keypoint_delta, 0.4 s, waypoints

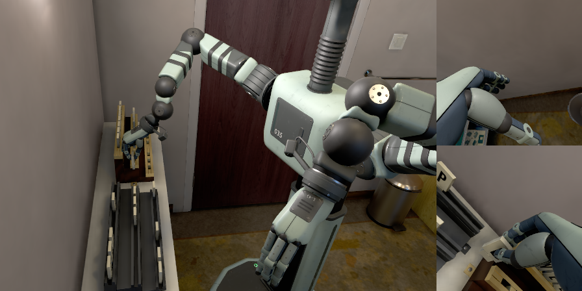R -227 707 962, -2 100 0, -98 -2 -20, 3, tips 13 31 105, 19 48 106, 6 47 106, -8 36 47. L 142 429 357, 0 100 0, 67 0 74, 81, tips 13 10 103, 18 -89 104, 3 -89 105, -11 -90 102. Base. Camera 862, 5 55 83, 100 -10 0

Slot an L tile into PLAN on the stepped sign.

R481504594493501500502501501t501514495i499494498m499493497r500500500 L500500501 B500500500
